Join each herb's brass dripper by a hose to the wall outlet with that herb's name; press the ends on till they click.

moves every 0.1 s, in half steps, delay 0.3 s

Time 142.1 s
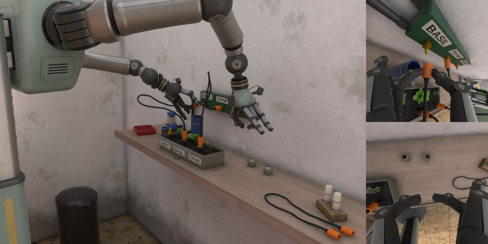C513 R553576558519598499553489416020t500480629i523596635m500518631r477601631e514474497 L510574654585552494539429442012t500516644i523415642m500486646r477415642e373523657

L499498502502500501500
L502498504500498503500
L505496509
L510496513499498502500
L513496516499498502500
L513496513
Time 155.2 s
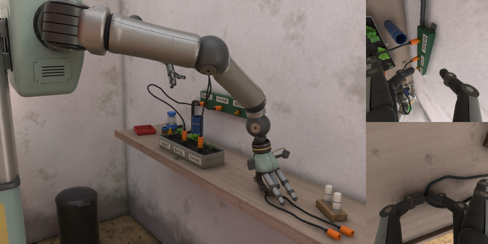C513 R568621522519598490538483409000t500488630i523600631m500506632r477600631e512507484 L502536660576565495559436548053t500536645i523402633m500466646r477402633e374502661

R503428487504498498500i500495504m500490493r500493505
R504418483504498498500i500496502r500493505
R503410477505498497500i500497502m500489493r500493504
R507402469508498496500i500498501r500493504
R509400463510498498500i500495503r500495503
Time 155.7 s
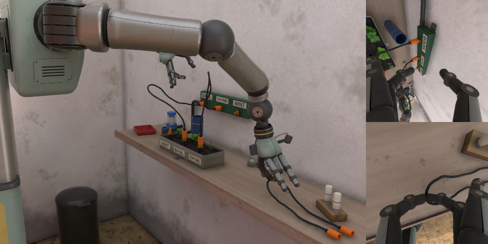C513 R569604519521598493539485409000t500489629i523592638m500506632r477592637e514493473 L502536660576565495559435548053t500536645i523402633m500466646r477402633e374502661

R511404458510498498500r500494503
R514406450509498495500i500495503
R515412443511498493500
R516416438512498494500i500497501r500496502
R516418438512496494500
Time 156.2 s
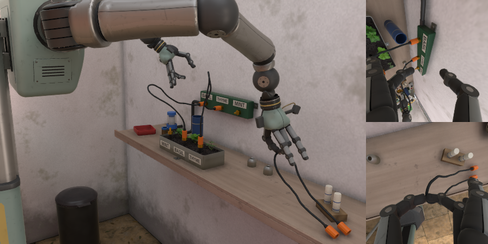C513 R571580511524597500540490409000t500489629i523586641m500506632r477584642e512482456 L502536660576565495559435548053t500536645i523402633m500466646r477402633e374502661

R519420438511496496500i500498501
R515424443511498496500i500497501
R514426450509498495500i500496502
R511434455509498495500i500497501
R507442462508498496500i500498501
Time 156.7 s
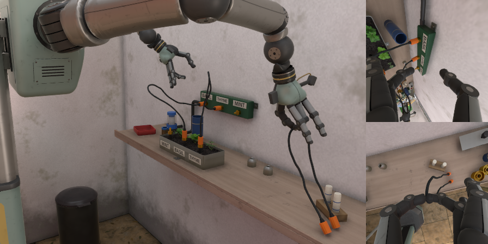C513 R576557495529595511542498409000t500489629i523582643m500506632r477578645e504475435 L502536660576565495559435548053t500536645i523402633m500466646r477402633e374502661

R505450471505498497500
R505456481505498497500
R502466488504500498500e494488495
R499470494504500498500
R498480499
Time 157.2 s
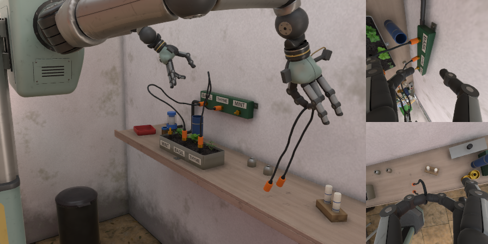C513 R579540484533592520544504410000t500489629i523578645m500506632r477578645e498474425 L502536660576565495559435548053t500536645i523402633m500466646r477402633e374502661

R497488500
hold
hold
hold
hold
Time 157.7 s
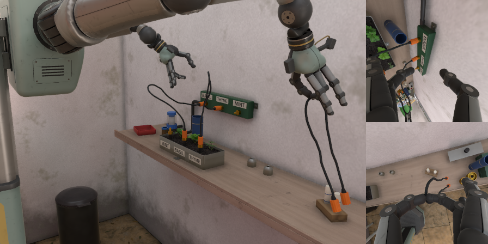C513 R580534483534591523544506411000t500489629i523578645m500506632r477578645e496472423 L502536660576565495559435548053t500536645i523402633m500466646r477402633e374502661

hold
R494498501
hold
hold
hold
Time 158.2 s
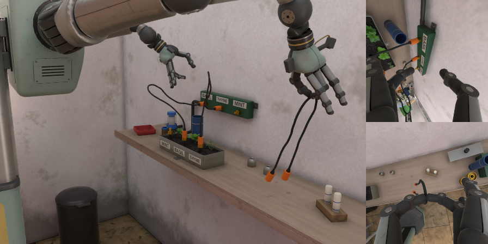C513 R580534483534591523544506411000t500489629i523578645m500506632r477578645e496472423 L502536660576565495559435548053t500536645i523402633m500466646r477402633e374502661

hold
hold
hold
B500506501
B499518504
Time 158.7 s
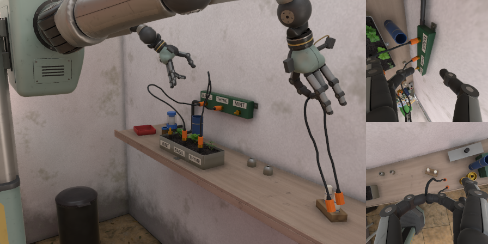C513 R580534483534591523544506411000t500489629i523578645m500506632r477578645e496472423 L502536660576565495559435548053t500536645i523402633m500466646r477402633e374502661

B498533507
B498546509
B497555511
B497557512
B497556512
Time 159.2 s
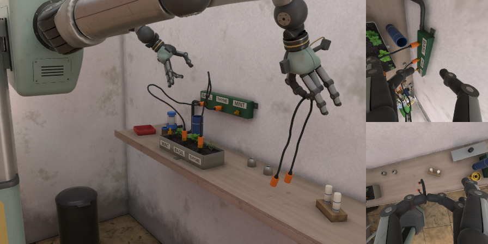C513 R577535490533591524545507411000t500489629i523578645m500506632r477578645e493472430 L498536665575566496559435549053t500536645i523402633m500466646r477402633e368502667

B498549510
B498539508
R503502490 B499526505
B499511502
hold
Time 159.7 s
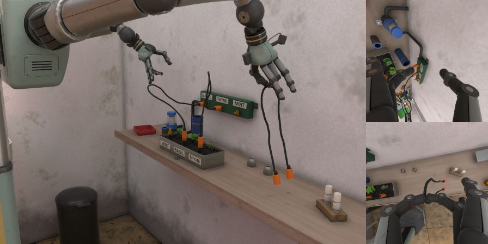C513 R560533526533591524549505413000t500489629i523578645m500506632r477578645e480472460 L473537698576565498556436552053t500536645i523402633m500466646r477402633e345502691

hold
hold
hold
hold
hold
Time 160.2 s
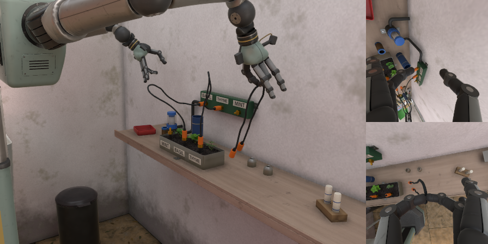C513 R557534531532591525550506413000t500489629i523578645m500506632r477578645e477472466 L468536702576565499556435552053t500536645i523402633m500466646r477402633e340502696

hold
hold
hold
hold
hold
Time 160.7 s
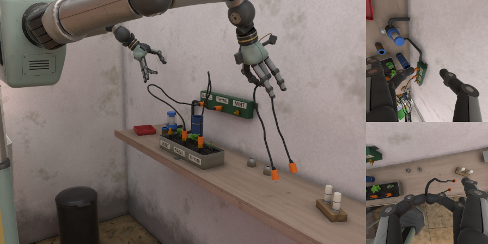C513 R556534532532591525550506414000t500489629i523578645m500506632r477578645e477472466 L468536703576565499556436552053t500536645i523402633m500466646r477402633e340502696

hold
hold
R487498500500502500500 L479504494497496500500
R477502500502504501500 L460512483492490501500
R464504500502506501500 L430524472483480502500
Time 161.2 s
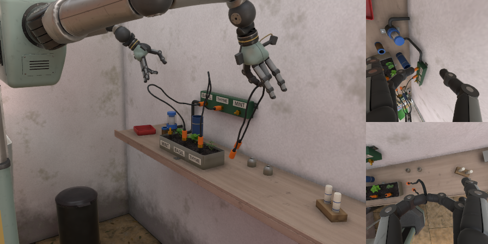C513 R556534532532591525550506414000t500489629i523578645m500506632r477578645e477472466 L468536703576565499556435552053t500536645i523402633m500466646r477402633e340502696

R453506501503508502500 L406532463478474502500
R441510504505512504500 L393538458475470503500
R431514509503514505500 L389542457472470503500
R422520514503516505500 L391544457472468503500
R413526522505518507500 L396548457472468503500
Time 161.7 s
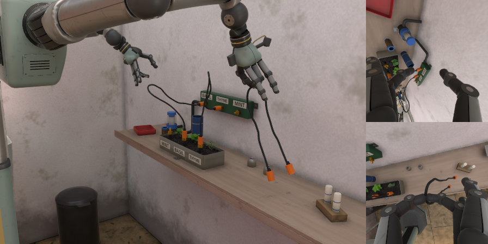C513 R550536532532592525546508411000t500489629i523578645m500506632r477578645e475474462 L454542698575566502549443566053t500536645i523402633m500466646r477402633e326502695

R404530531507522508500 L406562458473468502500
R399532537507524511500 L417576459473468502500
R396534547507524511500 L432594461473468502500
R399532555507524508500e519484528 L443602465474468500500
R403530566505526509500e532470549 L448608466474466500500
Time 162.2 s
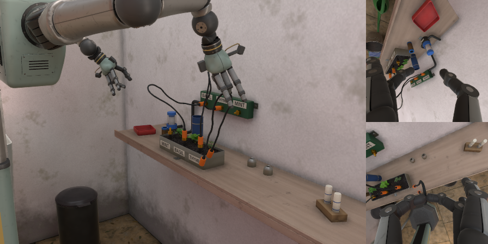C513 R528542537531592523530514405000t500489629i523578645m500506632r477578645e471479456 L426555686572569507525464590053t500536645i523402633m500466646r477402633e300493688

R404528575507526511500 L448608466474466500500
R405524580508526509500 L451598468478470498500
R407520584508526509500 L455588469481472498500
R410516587507526511500e540446629 L469560478487480500500
R412512588507526511500e527438645 L483534486493490499500
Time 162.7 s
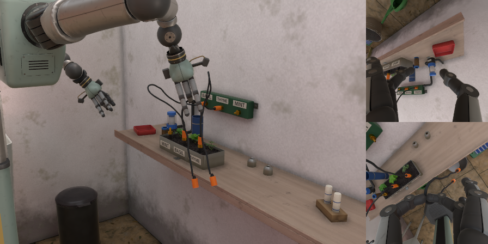C513 R501551553529593521505521402000t500489629i523578645m500506632r477578645e477474466 L410584676568572512495489599053t500536645i523402633m500466646r477402633e296494685

R416506589505526509500e518454647 L491514495497496500500
R412504594505526509500e505464657
R415502596507526508500e483456658 L500498497500500500500
R418502596507526508500e469464647
R421500596507526508500e464484635
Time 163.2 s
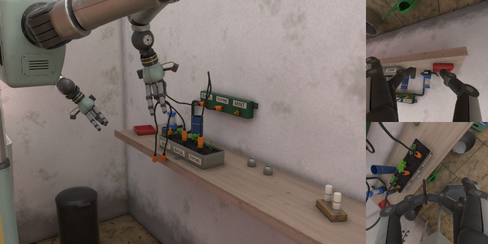C513 R477555578527594519479525406000t500489629i523578645m500506632r477578645e487462503 L403599671567573515479500598053t500536645i523402633m500466646r477402633e297500685

R423500597505526509500e460500627
R427500601505526509500e447496617
R433500603507526508500e433486610
R441498599505524507500e435494594
R450496598505522507500
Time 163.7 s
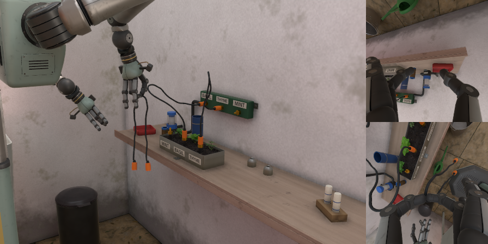C513 R455556605526595517455528415000t500489629i523578645m500506632r477578645e478455543 L403599672567573515479500598053t500536645i523402633m500466646r477402633e297500685

R463498591506520505500
R477498584506518505500
R488498575505516504500
R501498570503512502500
R511498560503508502500 L503500493
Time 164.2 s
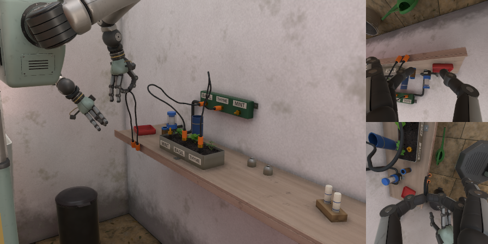C513 R440556634524596516435528429000t500489629i523578645m500506632r477578645e462455569 L403599672567573515479500598053t500536645i523402633m500466646r477402633e297500686

R518498551503508502500 L511502486501498498500
R526498538 L529508470501494498500
R529498528 L546516452501490496500
R528498520 L563524438502488494500e558594501
R527498514 L571528431504486495500
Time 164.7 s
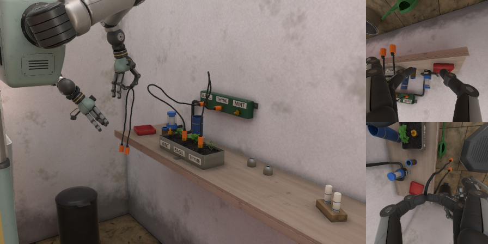C513 R440556653523596515426527438000t500489629i523578645m500506632r477578645e453460579 L404599670567573515478500598053t500536645i523402633m500466646r477402633e298502686

R521500509 L578528424502484494500
R513498506 L574528426502484494500
R506496502 L564524433502488494500
L548518449504490495500
R498498499 L529510467502494497500
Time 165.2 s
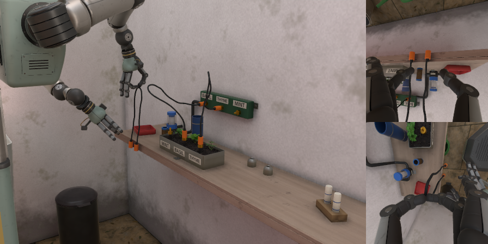C513 R448556659523596515426527439000t500489629i523578645m500506632r477578645e451462581 L421606655568570524467500594053t500536645i523402633m500466646r477402633e313529683

L515504481501496498500
L505500494
hold
hold
hold
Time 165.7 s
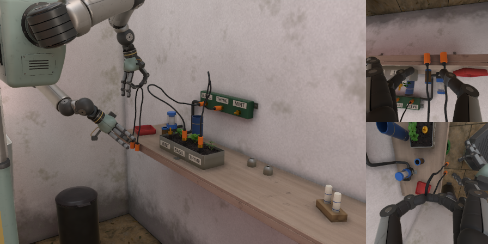C513 R449556660523596516426527439000t500489629i523578645m500506632r477578645e451463581 L433611643567567531459500591053t500536645i523402633m500466646r477402633e327548674

hold
hold
R501498496 L501498496
hold
L499498494
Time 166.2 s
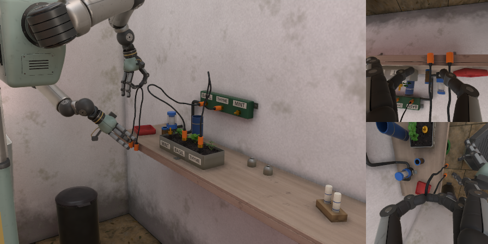C513 R449556660523596516426527439000t500489629i523578645m500506632r477578645e451463581 L433611643567567531459500591053t500536645i523402633m500466646r477402633e327548673

R499498494
L498498496
hold
hold
L504512501499494502500t500496500m500503501
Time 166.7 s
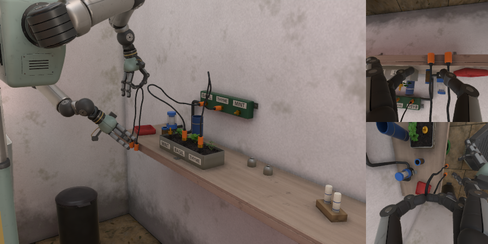C513 R449556660523596516426527439000t500489629i523578645m500506632r477578645e451463581 L434611643567567531459500591053t500536645i523402633m500466646r477402633e327548673

L511526506496486505500t500495500m500505501e522514492
L521538512495480506500t500495500m500505500
L530542517494478508500t500495500m500506500
L532534518495484506500t500495500m500506500
L527518517498492503500t500495500m500505500
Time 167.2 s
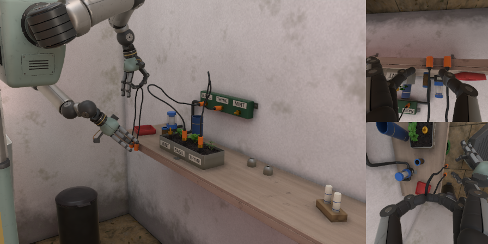C513 R449556660523596516426527439000t500489629i523578645m500506632r477578645e451463581 L435615645564569534453500588047t500533645i523402633m500469647r477402633e330550672

L517506511t500495500m500505500
L507500503t500494500m500506500
L503498500t500494500
Lt500494500m500506500
Lt500494500m500506500
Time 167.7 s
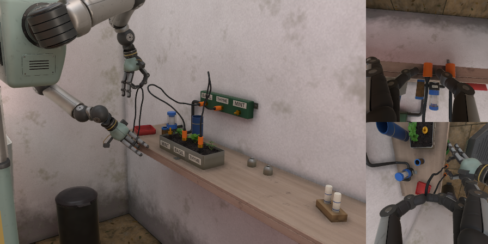C513 R449556660523596516426527439000t500489629i523578645m500506632r477578645e451463581 L442622650557572538444501583033t500527645i523402633m500476647r477402633e335555668

Lt500495500m500506500
Lt500495500m500506500
Lt500494500m500506500
Lt500494498i500496496m500510496r500496496
L501496496t500484493i500498498m500525487r500498498
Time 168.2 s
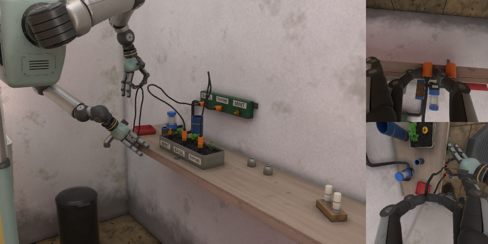C513 R449556660523596516426527439000t500489629i523578645m500506632r477578645e451463581 L442622650558572538444501583017t500519645i523402633m500484647r477402633e335555668

L504486488t500475486i500501501m500538475r500501501
L510472478t500472484i500504503m500540473r500504503
L519456467t500472485i500505504m500541473r500505504
L526442454i500505504r500505504
L528434448501504498500i500505503r500505503
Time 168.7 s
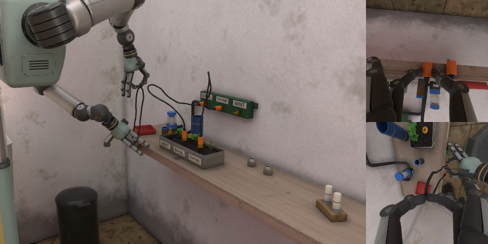C513 R449556660523596516426527439000t500489629i523578645m500506632r477578645e451463581 L443620648558573538444501583012t500517645i523404635m500486646r477404635e335555668

R500498497 L531430448501508498500i500503502r500503502
L536434455501514498500i500503502r500503502
L543440463502518497500i500504502r500504502
L556446475502520497500
L568452488501520496500
